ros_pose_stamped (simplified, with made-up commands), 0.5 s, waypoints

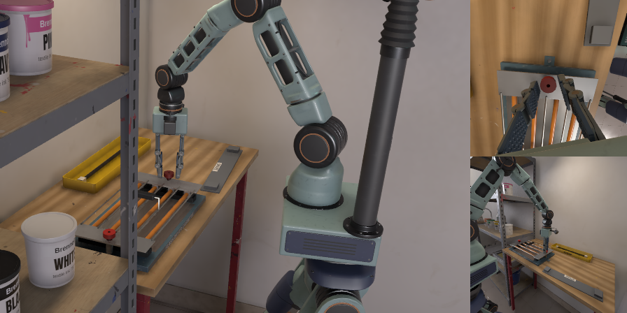R 433 -203 68, -1 0 -100, -99 -17 1, 38. Base. Camera 124 1335 795, 7 -92 -39, -99 -11 7
pose: {position: {x: 0.4329, y: -0.2032, z: 0.0678}, orientation: {x: 0.765, y: -0.644, z: -0.002, w: 0.003}}
gripper: {position: 0.0378}
base: {forward: 0.0000, left: 0.0000, turn_left: 0.000}

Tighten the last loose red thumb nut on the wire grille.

pose: {position: {x: 0.4328, y: -0.2041, z: 0.0678}, orientation: {x: 0.989, y: -0.147, z: -0.001, w: -0.003}}
